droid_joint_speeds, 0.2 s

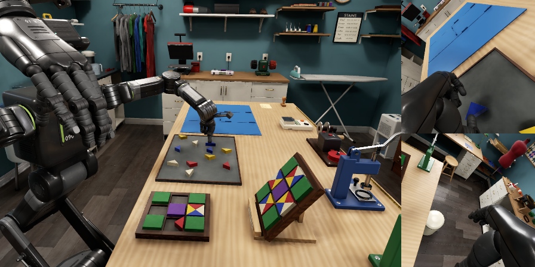R joints 126 45 -76 55 -99 97 -171, 556 -397 418, 0 0 -100, 100 0 0, 96, tips 15 -12 123, 21 106 124, 4 106 125, -13 107 122, -28 104 102. L joints 109 67 -117 101 68 -107 140, 408 490 34, -1 4 -100, 32 -95 -5, 24, tips 16 -20 107, 16 -74 107, 7 -43 74, -10 -41 66, -21 -39 60. Torso joints 269. Camera 854 -631 540, -38 85 -36, 91 41 2

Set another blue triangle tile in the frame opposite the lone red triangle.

[0.00, 0.00, 0.00, 0.00, 0.00, 0.00, 0.00, 0.00, 0.000, 0.000, 0.000, 0.000, 0.000, 0.000, 0.000, 0.000, 0.000, 0.000, 0.000, 0.000, 0.000, 0.000, 0.000, -0.05, -0.04, -0.09, -0.02, -0.01, 0.12, 0.07, 0.76, 0.000, 0.000, 0.000, 0.000, 0.000, 0.000, 0.000, 0.000, 0.000, 0.000, 0.000, 0.000, 0.000, 0.000, 0.000, 0.001]
